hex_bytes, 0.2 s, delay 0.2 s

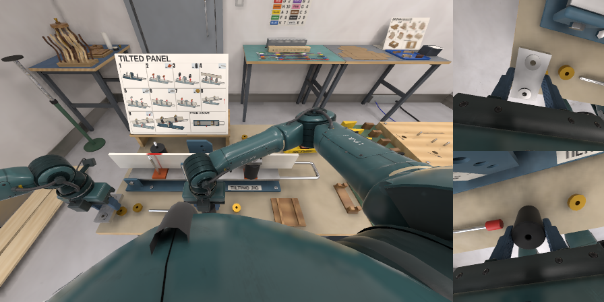R -60 485 189, -1 100 1, 100 1 -1, 49. L -391 495 191, 0 100 1, 100 0 0, 48. Base. Head -15 49. Camera 547, 0 75 66, 100 0 0

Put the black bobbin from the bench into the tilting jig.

80B7FA608801801826BB2800800800800800800B9D800800800800800
